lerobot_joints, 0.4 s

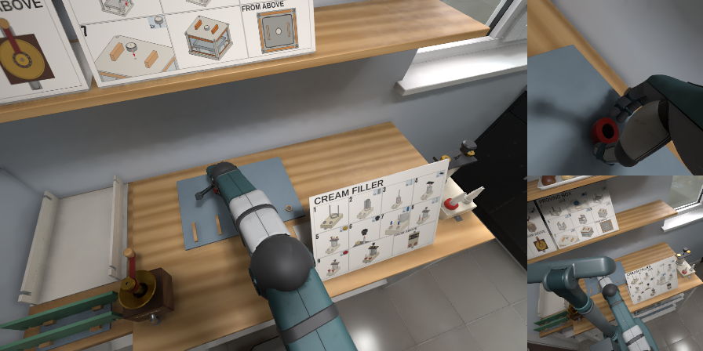R joints -97 71 51 21 0, -43 759 33, 0 -1 -100, -11 99 -1, 43, tips 16 19 124, 21 77 125, 4 78 125. Torso joints 706. Base. Head 72 54. Camera -37 243 787, 18 55 -81, 95 -31 0
{"j1.pos": -96.6, "j2.pos": 71.4, "j3.pos": 51.1, "j4.pos": 20.7, "j5.pos": 0.2, "grip.pos": 45, "thumb_x.pos": 15.6, "thumb_y.pos": 19.0, "thumb_z.pos": 123.9, "index_x.pos": 21.2, "index_y.pos": 76.8, "index_z.pos": 125.3, "middle_x.pos": 4.4, "middle_y.pos": 77.7, "middle_z.pos": 124.9, "t1.pos": 705.6, "forward.pos": 0.0, "left.pos": 0.0, "turn_left.pos": 0.0, "pan.pos": 71.6, "tilt.pos": 54.3}

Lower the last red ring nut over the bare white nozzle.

{"j1.pos": -96.6, "j2.pos": 72.3, "j3.pos": 50.6, "j4.pos": 20.2, "j5.pos": 0.2, "grip.pos": 48, "thumb_x.pos": 15.4, "thumb_y.pos": 18.2, "thumb_z.pos": 124.2, "index_x.pos": 21.2, "index_y.pos": 75.9, "index_z.pos": 125.3, "middle_x.pos": 4.4, "middle_y.pos": 76.2, "middle_z.pos": 124.8, "t1.pos": 705.5, "forward.pos": -0.1, "left.pos": 0.0, "turn_left.pos": 0.0, "pan.pos": 71.5, "tilt.pos": 54.3}
